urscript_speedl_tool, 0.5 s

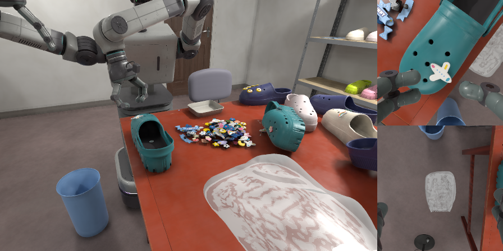R -443 67 553, 0 100 0, 92 0 38, 126, tips 0 -75 146, 12 74 147, -12 74 147. L -186 267 639, 27 95 -14, -56 4 -83, 41, tips 0 30 130, 12 -29 130, -12 -29 130. Camera 401, 1 48 88, 100 -1 0

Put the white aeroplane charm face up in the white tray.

speedl(in_tool([0.000, 0.000, 0.000, 0.00, 0.00, 0.00]), a=5) # right
rq_move(0) # right
set_thumb([0.000, 0.000, 0.000]) # right
set_index([0.000, 0.000, 0.000]) # right
set_middle([0.000, 0.000, 0.000]) # right
speedl(in_tool([-0.006, -0.001, 0.040, 0.02, 0.00, -0.01]), a=5) # left
rq_move(172) # left
set_thumb([0.000, 0.000, 0.000]) # left
set_index([0.000, 0.000, 0.000]) # left
set_middle([0.000, 0.000, 0.000]) # left
